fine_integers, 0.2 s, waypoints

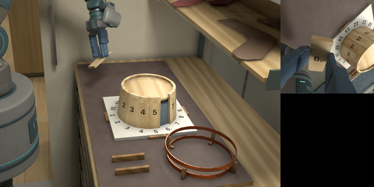R 425 238 175, 13 -45 -88, 55 -71 44, 37. Base. Camera 332 -1103 701, 16 87 -46, 99 -16 5
42512,23793,17539,25298,8042,-122,3742,0,0,0

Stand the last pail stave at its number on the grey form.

43374,19083,19078,24166,9887,1200,2712,-2,-2,-2
